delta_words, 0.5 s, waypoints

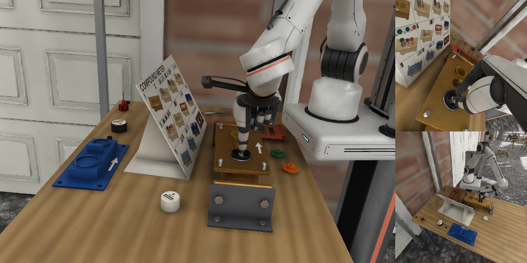R 139 375 801, 2 100 9, 13 -10 99, 0, tips 21 57 177, 24 79 178, 9 65 89, -15 61 79, -31 60 72. Base. Camera 516, 2 40 92, 100 -6 0

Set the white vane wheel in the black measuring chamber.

R right 1 down 6t500504498i500496499m500500500r500500500l501499501 B500500500
